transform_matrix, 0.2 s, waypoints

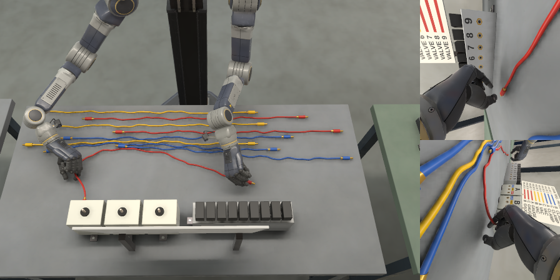R 584 -408 20, 73 -6 -68, 12 99 4, 10, tips 15 29 124, 15 64 125, 7 44 74, -9 40 66, -21 39 60. L 607 216 41, 27 68 -68, -94 33 -4, 7, tips 15 -31 124, 16 -63 125, 6 -44 75, -10 -40 66, -21 -39 59. Base. Camera 1076 81 1202, -47 1 -88, 1 100 0
right matrix: -0.670 0.120 0.732 0.584 0.111 0.992 -0.061 -0.408 -0.734 0.040 -0.678 0.020; gripper: 0.010; thumb: 0.015 0.029 0.124; index: 0.015 0.064 0.125; middle: 0.007 0.044 0.074; ring: -0.009 0.040 0.066; little: -0.021 0.039 0.060
left matrix: -0.192 -0.945 0.266 0.607 -0.654 0.325 0.683 0.216 -0.732 -0.043 -0.680 0.041; gripper: 0.007; thumb: 0.015 -0.031 0.124; index: 0.016 -0.063 0.125; middle: 0.006 -0.044 0.075; ring: -0.010 -0.040 0.066; little: -0.021 -0.039 0.059
base: 0.000 0.000 0.000

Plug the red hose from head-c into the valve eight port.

right matrix: -0.670 0.120 0.732 0.584 0.110 0.992 -0.061 -0.408 -0.734 0.040 -0.678 0.020; index: 0.014 0.064 0.126
left matrix: -0.193 -0.944 0.266 0.602 -0.653 0.326 0.683 0.215 -0.732 -0.042 -0.680 0.023; gripper: 0.008; middle: 0.006 -0.043 0.075
